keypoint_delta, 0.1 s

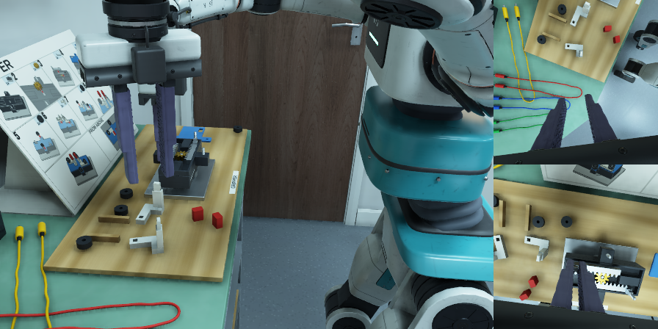R -149 370 773, 0 100 0, 6 0 100, 9. L -116 260 496, 0 100 0, 90 0 44, 34. Base. Camera 469, 1 45 89, 100 -3 0

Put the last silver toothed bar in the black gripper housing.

R500504500501500509499500491 L500500500500500500500500500 B500500500
